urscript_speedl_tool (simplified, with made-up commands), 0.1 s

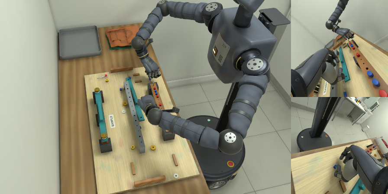R 51 1095 1143, -4 100 0, 79 3 -61, 10, tips 17 29 106, 18 65 108, 6 44 74, -10 40 66, -22 39 59. L 25 1033 850, -11 93 35, 23 36 -90, 9, tips 17 -30 107, 18 -64 108, 6 -43 74, -10 -40 66, -21 -40 59. Base. Camera 1143, 1 75 67, 100 -1 0

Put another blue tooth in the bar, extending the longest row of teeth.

right: speedl(in_tool([-0.002, 0.003, 0.001, -0.18, 0.22, 1.05]), a=5)
right: rq_move(229)
right: set_thumb([0.000, 0.000, 0.000])
right: set_index([0.000, 0.000, 0.000])
right: set_middle([0.000, 0.000, 0.000])
right: set_ring([0.000, 0.000, 0.000])
right: set_little([0.000, 0.000, 0.000])
left: speedl(in_tool([0.000, 0.000, 0.000, 0.00, 0.00, 0.00]), a=5)
left: rq_move(232)
left: set_thumb([0.000, 0.000, 0.000])
left: set_index([0.000, 0.000, 0.000])
left: set_middle([0.000, 0.000, 0.000])
left: set_ring([0.000, 0.000, 0.000])
left: set_little([0.000, 0.000, 0.000])
set_base([0.000, 0.000, 0.00])
